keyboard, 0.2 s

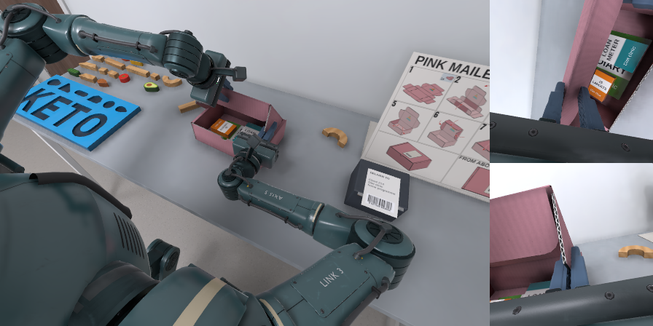R 69 430 454, 49 -4 87, 87 -4 -49, 2. L -55 363 514, 29 78 56, -36 63 -69, 21. Base. Camera 1303, -1 80 61, 100 1 0

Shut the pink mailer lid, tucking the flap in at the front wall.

R> x2 L> x3
